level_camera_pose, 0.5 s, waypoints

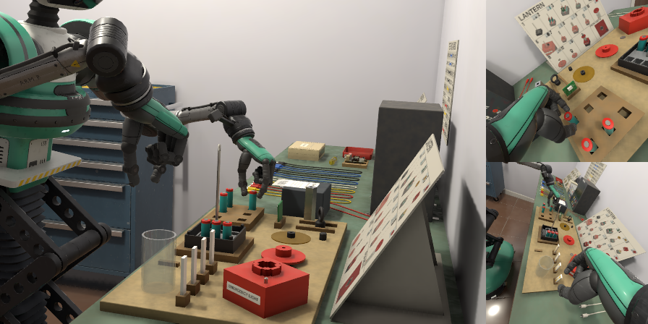R -137 203 909, -13 98 11, 67 0 74, 13, tips 15 27 124, 15 67 126, 7 43 74, -10 40 66, -22 39 59. L 40 358 1472, -10 98 -18, -86 0 50, 15, tips 15 -26 124, 15 -67 125, 6 -44 75, -10 -40 66, -21 -39 60. Base. Camera 438, 1 19 98, 100 -4 0
R466551477487598511567500574013t500500500i500500500m500500500r500500500l500500500 L510590618490598482414500550015t500500500i500500500m500500500r500500500l500500500 B500500500

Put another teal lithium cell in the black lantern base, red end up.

Rr500500499l500500499 L510590618490598482414501551003t500491500i501507500l500501500
